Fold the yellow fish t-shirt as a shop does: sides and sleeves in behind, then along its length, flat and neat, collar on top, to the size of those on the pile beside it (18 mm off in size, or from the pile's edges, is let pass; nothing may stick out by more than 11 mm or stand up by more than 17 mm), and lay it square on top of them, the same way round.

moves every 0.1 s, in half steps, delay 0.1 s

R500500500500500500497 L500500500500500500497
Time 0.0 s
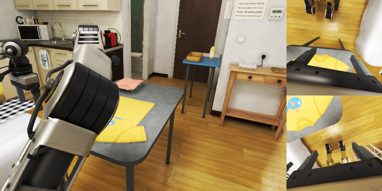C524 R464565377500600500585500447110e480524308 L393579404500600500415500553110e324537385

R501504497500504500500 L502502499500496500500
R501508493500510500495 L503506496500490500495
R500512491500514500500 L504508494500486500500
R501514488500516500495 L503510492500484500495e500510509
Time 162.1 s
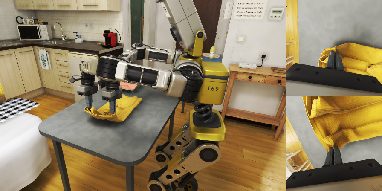C524 R465609449496600492539509592004e495543521 L430609464496600492539509592003e471540410

R514468536498500505500 L513468538496500506500
R516468539496500506500 L514468540496500506500
R516472541496500505500 L514470540496500506500
R516474539497500504500 L514476540498500505500
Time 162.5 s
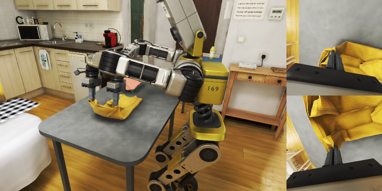C524 R468601457491599489538513591004e498539532 L433602472492599489538513591003e473536417

R516478539498500505500e518478545 L514478540498500505500
R516482539498500505500 L514482540496500505500
R516486539497500504500 L514486540496500505500
R515490537497500504500 L513490538496500506500
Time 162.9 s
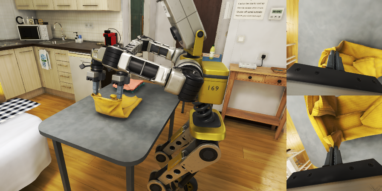C524 R472597466488598487538516591004e502535542 L436597481489598487538517591003e475534425

R515488537496500505500 L513488534
R515490535496500505500 L513490534497500504500
R513492534497500504500 L513492534497502504500
R512494532499500503500 L511494530496502505500
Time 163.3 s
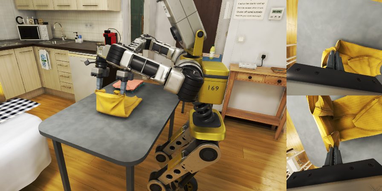C524 R475595474484598484537520591004e507535552 L439595489485598485537520591003e478534433

R513494529499500503500 L510494529498500505500
R511496526497500504500 L509496527498500505500
R509496522 L508496525
R508498521499500503500 L508498521498500501500
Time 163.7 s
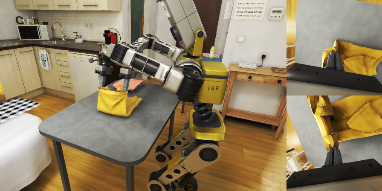C524 R478593480482597483537523590004e512535558 L442594495482597483537523590003e481534439

R507500519 L506500517498500501500
R504500512 L503500510
L502500504
hold
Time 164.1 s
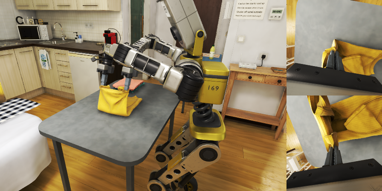C524 R479593483481597483536523590004e514535561 L443593498481597482537524590003e482535442

hold
R500500500498502501500
hold
R500500500500500500500
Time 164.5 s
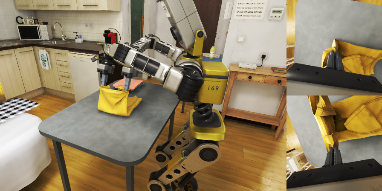C524 R479593483480596482537524590004e514535561 L443593498481597482537524590003e482535442

hold
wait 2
R499500498 L498500496 B500500499
R500500496500498500500 L496500493500498500500 B500500496
R499500494 L495500491 B500500491
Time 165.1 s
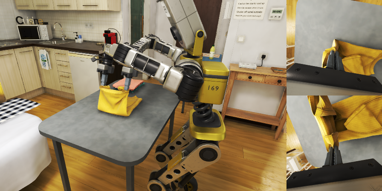C524 R479593483480597483537524590004e514535561 L443593498481597482537524590003e482535441

R498500492500498500500 L497500490500498500500 B500500486
R497500490500496500500 L495500487500496500500 B500500483
R495500487500496500500 L495500482500496500500 B500500481
R495500485498494501500 L493500477500494500500 B500500481
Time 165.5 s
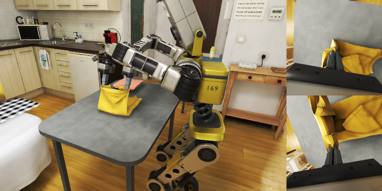C524 R479593485480597483539523589004e518535561 L444593501481597483539524589003e479534443

R495500482498494501500 L491500473500494500500 B500500481
R494500480500494500500e489490483 L491500473500494500500 B500500483
R494500480500494500500e488490481 L491500473500494500500 B500500486
R494500483500494500500e488498486 L492500475500494500500 B500500491
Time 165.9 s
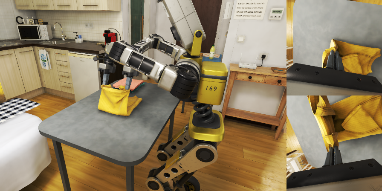C524 R480593486480596483539524589004e521534561 L444593501481597483539524589003e476533442

R495500485500494500500e489502488 L492500479500494500500 B500500495
R495500487500496500500 L493500481
R495500487500496500500 L495500482500496500500 B500500499
R497500490 L495498487e498490492 B500500497
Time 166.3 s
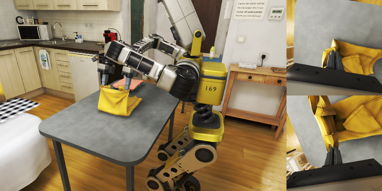C524 R479593484480597483537524590004e520535559 L443593498481597482537524590003e474532439

R499500494 L497500490 B500500495
R500500496 L499500494498498501500 B500500494
R499500494500498500500 L498500492 B500500493
R496500493500496500500 L495500491500498500500 B500500491
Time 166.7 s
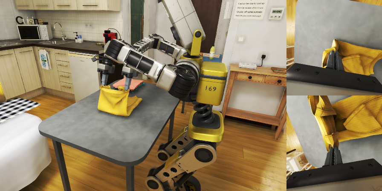C524 R479593484480597483538524590004e520534559 L443593499481596482537524590003e474531440

R496500493 L495500487500498500500 B500500489
R497500490500496500500 L495500485500496500500 B500500488
R498500487 L494500483500496500500 B500500488
R497500486500496500500 L494500480500496500500 B500500487
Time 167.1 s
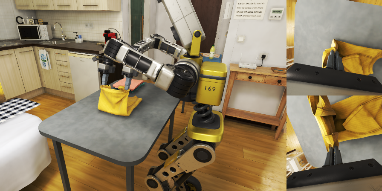C524 R479593485480597483538524589004e523535559 L443593500480596482538524589003e472530441

R495500485500494500500 L494500479500494500500 B500500485
R494500483500494500500 L493500477500494500500 B500500484
R494500483498494501500 L492500475500494500500 B500500484
R494500480498494501500 L491500473500494500500 B500500484
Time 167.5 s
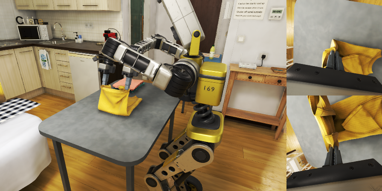C524 R479593485480597483539524589004e525535558 L444593501480596483539524589003e470529441

R494500480500494500500 L491498473500494500500 B500500483
R494498479500494500500 L491498473499494498500 B500500483
R494498480500494500500 L490500471499494498500 B500500482
R494500480500494500500 L489502470500494500500 B500500482
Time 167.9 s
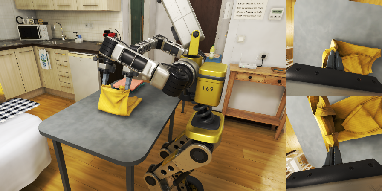C524 R480593486480597483539524589004e528535557 L444593501481597482539524589003e467528441

R492500479500494500500 L490500471500494500500 B500500483
R493500477500492500500 L489500470500492500500 B500500483
R494500479500492500500 L491500469500492500500 B500500483
R494500480500494500500 L490500471498494501500 B500500483
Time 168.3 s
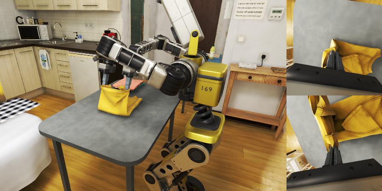C524 R480593486480597483539524589004e530536556 L444593501481597483539524589003e464527440

R494500480500494500500 L490500471498494501500 B500500484
R494500480500494500500 L490500471500494500500 B500500485
R494500479500494500500 L490498471500494500500 B500500486
R493500481498494501500 L492500475500494500500 B500500487
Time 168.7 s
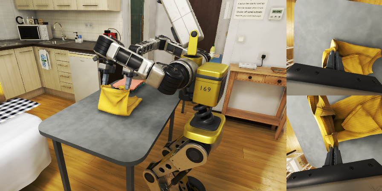C524 R480593486480597483539523589004e532536554 L444593501480596482539524589003e462527440

R494500483498494501500 L493500477500494500500 B500500488
R495500485501494502500 L493500477500494500500 B500500489
R496500484 L494500479500494500500 B500500490
R495500487500496500500 L493500481 B500500492
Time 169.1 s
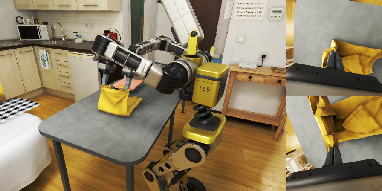C524 R479593485480596483539524589004e533536553 L444593500481596482538524589003e460526439

R496500488500496500500 L494500483500496500500 B500500493
R497500490500496500500 L495500485 B500500495
R497500490 L496500488500498500500 B500500496
R498500492500498500500 L497500490500498500500
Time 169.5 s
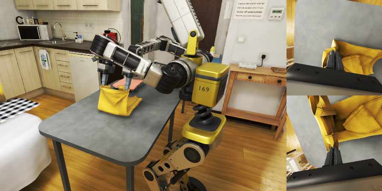C524 R479593484480596483538524589004e533537552 L443593499481597482538524589003e459526438

L498500492
R498500496500498500500 L499500494500498500500
L498500496
hold
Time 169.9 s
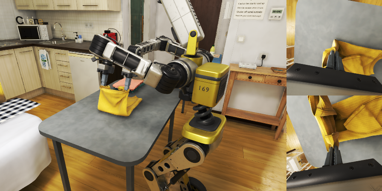C524 R479593483480597483537524590004e533537551 L443593498481597482537524590003e458526437

hold
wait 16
R503502505 L503502505
R505504513499500503500 L505504513499500503500
R506506520497500504500 L507504519498500505500
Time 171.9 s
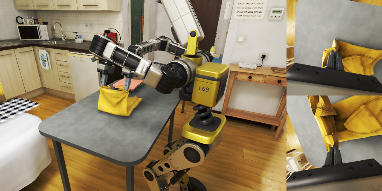C524 R479594484480596483537524590004e534537552 L443594499481596482537524590003e459526439

R506506521497500504500 L508506521
R509508522497500504500 L509508522498500505500
R511510526497500504500 L508508525498500505500
R510510529497500504500 L510510529498502505500
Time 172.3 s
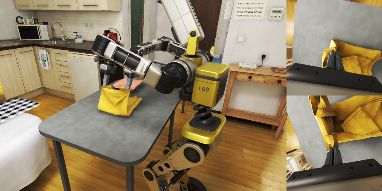C524 R481595489477595481536526589004e538539558 L445595503477595481536527590003e461527444

R508512529497500504500 L511512530498502505500
R511514530496500505500 L511514530497500508500
R512516532496500506500 L511516530497500508500
R510518533496500506500 L514518531497500508500
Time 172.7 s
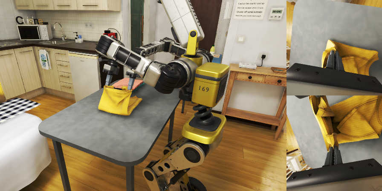C524 R483598496474594478535530589004e544542564 L447598510472594479535530589003e463528452

R510518533496500505500 L514518531497500508500
R510520533496500505500 L512520532497502508500
R512522532496500505500 L512522532496502506500
R512524532496500505500 L511524530496500506500
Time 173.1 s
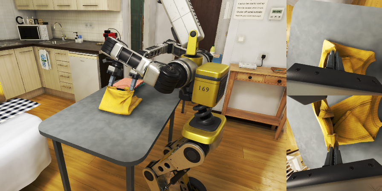C524 R485602503470592476534534588004e551546570 L450602517467592477534534588003e468532461

R510528533496500505500 L511526530496500506500
R509528531496500505500 L513528529496500506500
R510528529495500503500 L512528528496500506500
R509528527495500503500 L510528524496500506500
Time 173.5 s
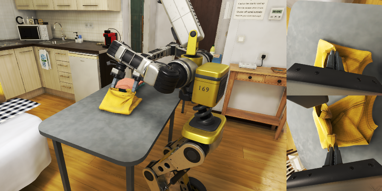C524 R488608510467590472533538586004e559551575 L453608523463589475532538587003e473538469

R507530523495500503500 L509528522496500506500
R506528521496500505500 L510528520496500506500
R506526520497500504500 L508528516497500504500
R504526516497500504500e517508507 L505526515497500504500
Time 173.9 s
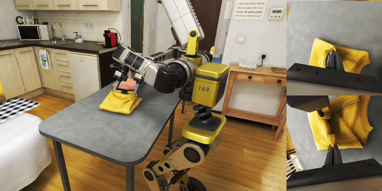C524 R489614515465588469531542585004e564556578 L455614528459587472530542586003e478543476

R503526514497500504500e516510505 L505524513497500504500e514536518
R505522513496500502500 L505522511
R504520512496500502500 L505520509499500503500
R502520508 L504518507497500504500
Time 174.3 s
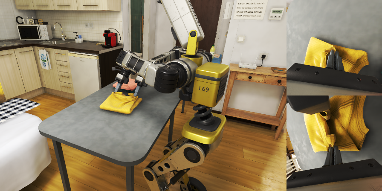C524 R490620518463587467530545584004e568558579 L456619530458586471529544585003e481550479

R501514506499500503500 L503516505
R502508504 L502510504
hold
R500500500
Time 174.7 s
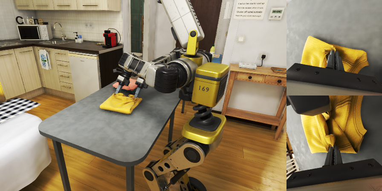C524 R491622519462586466530546584004e569559579 L457622532456585470528545585003e482552480

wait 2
R499502503502502499500 L502502504
R498504505504502498500 L504504507501502497500
R499506507504500495500 L507508510504502495500
R501506506505500493500 L508508512509502495500
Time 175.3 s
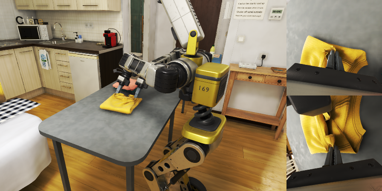C524 R491623519463587468531544584004e568559579 L457623533457585471530544585003e483553480

R501506506509500491500 L507506510512502496500
R500506504511500490513 L505502509511502495513
R499502503511500490500 L505502504512502494500e477496485
R502500504511500490529 L504502503512502494518
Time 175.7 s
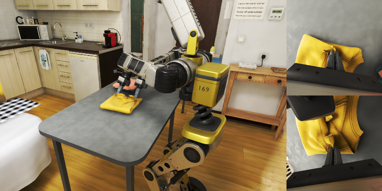C524 R491624521469591474534536587016e563557577 L459624535460589478532536587016e479551478

R501502502512500489500 L503502501514502493500
R501504502513502486508 L504502503516502492508
R503502505516502487500 L505502504518502491500
R505502509518500486500 L506504508520502490500
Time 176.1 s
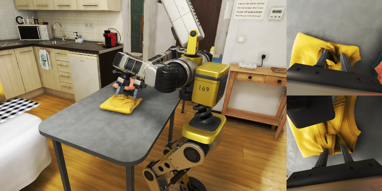C524 R491624521477596483537525590041e557554575 L459624535465593489535524590040e473549472

R509504518518500486500 L511504517518504491500
R512504528516502487500 L513502525516504492500
R515502533511500490500 L516502532512502494500
R515500535507500492500 L516500537509500495500
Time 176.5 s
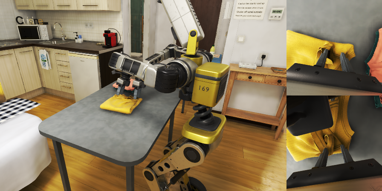C524 R493625526486599495539510591041e555552573 L462625539471596502538510592040e471550470

R519498537506500495500 L517498538507500496500
R518492536505500497500 L514494536505502497500
R512482523504500495500 L508482525505502497500
R507472510504500495500 L500470513504500495500
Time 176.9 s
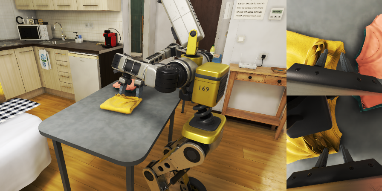C524 R497624533490600499539505592041e559550575 L465624547474596507539504592040e475551474

R505464502504500495500 L494464505504500494500
R506462499504500495500 L495464503503500492500
R502464490503500496500e491470491 L494462496503502492500
R498464479501500497500e485474488 L487464484498500492500
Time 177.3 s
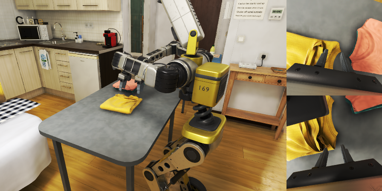C524 R498616534493600502539501592041e558545574 L464616548479597509539500592040e473548472

R492464462500500496500 L477466469495500491500
R485466449 L469466457495500489500
R478472439498500496500 L465472444495500489500
R476480436 L464480438495500489500
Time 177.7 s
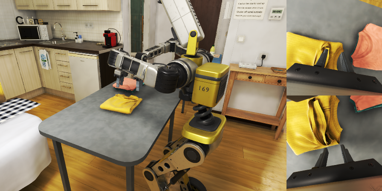C524 R496609525496600502539500592041e550541569 L459609541486599506540500592040e467544464

R477488438499500498500 L466488441497500490500
R478496439499500498500 L467496445495500491503
R477500442 L470500446496500493500
R478502444499500498503 L472502445497500495500
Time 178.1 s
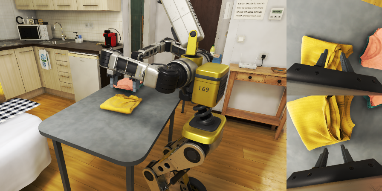C524 R491607511498600501539500592041e540541561 L452606528492600503540500592043e460543453

R478504444499500498500 L474502444497500495500
R477506447499500498500 L475504446497500495500
R476506449497500499500e467500458 L476506449497500495500
R478506453497500499500 L479508450495500496500
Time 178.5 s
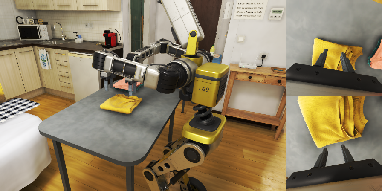C524 R485607499499600501539500592044e532541552 L446607516496600502540500592043e455543443

R480508456 L481510454
R482510460 L483510457498500496500
R484510463500500500500 L485510463498500496500
R485510471 L489508470498500496500
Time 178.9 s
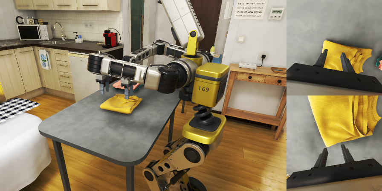C524 R481609489500600500540500592044e527543544 L441609505499600500540500592043e453544435

R492506484 L494506483
R497502495
hold
L500500500
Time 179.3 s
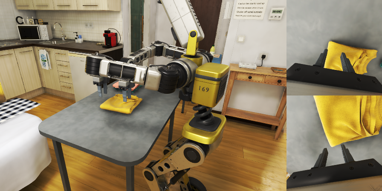C524 R480610487500600500540500592044e525544542 L440610503500600500540500592043e452545433

B500500501
R500500500499500498500 B500500510
B500500525
L499500498 B500500542
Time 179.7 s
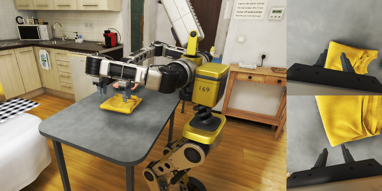C524 R479610484500600500536500593044e523544540 L439610499500600499537501593043e453545429

R499500498 L498500496500498500500 B500500555
R499500498 B500500563
B500500565
B500500561
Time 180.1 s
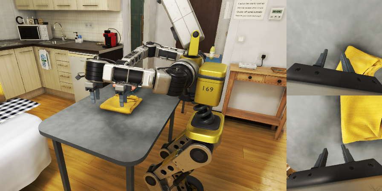C524 R475610467501600500519500598044e508544530 L433610474500600500518500598043e460545409

B500500551
B500500536
L501500502 B500500519
hold
